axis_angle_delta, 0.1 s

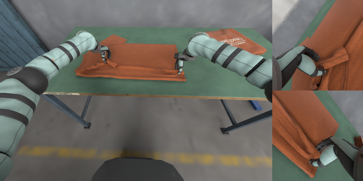R 647 -215 37, -27 0 -96, 96 0 -27, 34, tips 12 16 104, 18 63 105, 4 63 105. L 744 226 33, 0 0 -100, -95 31 0, 34, tips 13 -16 104, 17 -63 105, 4 -63 105. Base. Head 3 42. Camera 192 4 473, 57 4 -82, 5 -100 -1

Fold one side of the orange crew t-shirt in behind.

right position: 0.3 0.0 0.1; rotation: 0.05 -1.00 0.00 0.9; gripper: 4.4; thumb: 0.0 -0.5 0.0; index: 0.0 0.5 0.0; middle: 0.0 0.5 0.0
left position: 0.1 0.0 0.1; rotation: 0.61 -0.79 -0.06 0.1; gripper: 4.4; thumb: 0.0 0.5 0.0; index: 0.0 -0.5 0.0; middle: 0.0 -0.5 0.0
base: 0.0 0.0 0.0
